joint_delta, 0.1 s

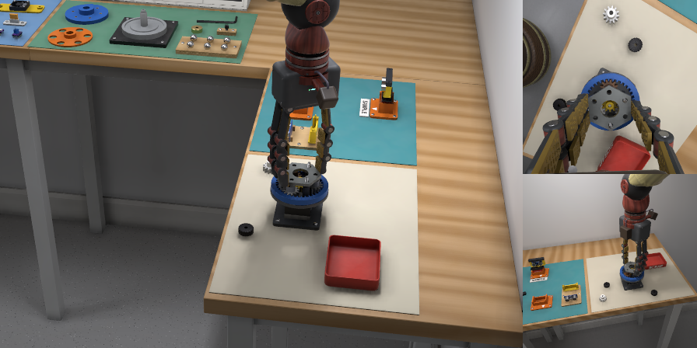R joints -18 41 30 59 1 50 -100, 716 231 97, -1 1 -100, 89 47 0, 57. Torso joints 325. Camera 754 -922 849, -7 83 -56, 99 10 2

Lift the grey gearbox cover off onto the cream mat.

R500492498504499506500493
